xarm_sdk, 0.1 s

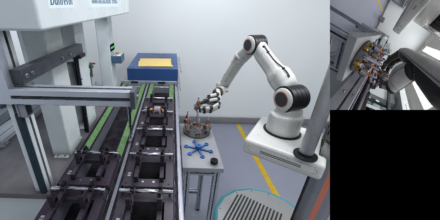R 535 -20 916, 53 84 -13, -84 54 1, 38, tips 21 37 176, 34 96 178, 9 98 177, -15 61 79, -31 60 73. Base. Camera -21 1088 1494, 54 -72 -44, -80 -60 1
arm.set_servo_cartesian([535.2, -19.8, 915.6, 175.8, 82.8, -126.6])
arm.set_gripper_position(240)
arm.move_thumb(21.4, 37.2, 175.7)
arm.move_index(34.2, 96.4, 177.7)
arm.move_middle(9.4, 97.5, 177.2)
arm.move_ring(-14.7, 61.2, 79.4)
arm.move_little(-31.3, 59.9, 72.5)
base.move(0.0, 0.0, 0.0)

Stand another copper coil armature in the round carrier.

arm.set_servo_cartesian([536.8, -16.4, 883.4, 177.5, 81.8, -125.4])
arm.set_gripper_position(147)
arm.move_thumb(24.2, 68.9, 166.2)
arm.move_index(31.7, 78.7, 172.8)
arm.move_middle(7.8, 81.7, 171.3)
arm.move_ring(-14.6, 61.0, 79.4)
arm.move_little(-30.3, 59.4, 72.8)
base.move(-0.2, 0.2, 0.0)
